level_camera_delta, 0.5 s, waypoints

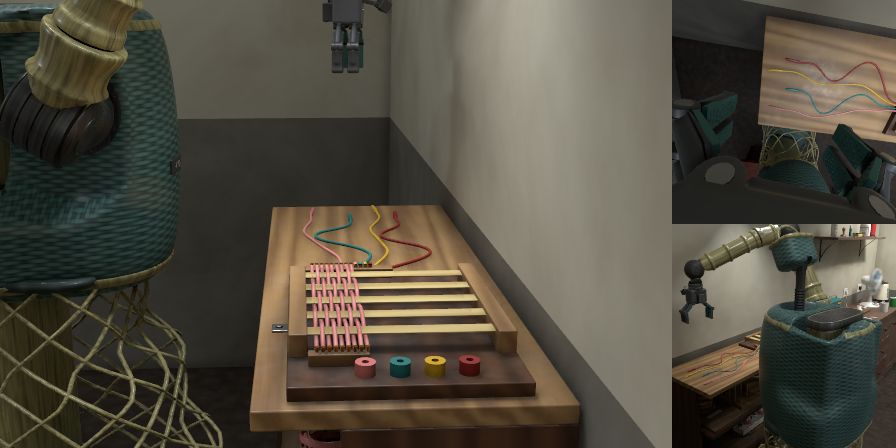R 24 134 1690, 0 100 0, -10 0 -100, 112. Base. Camera 432, 0 26 97, 100 0 0

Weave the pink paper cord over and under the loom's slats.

R500500501500500500500 B501500390
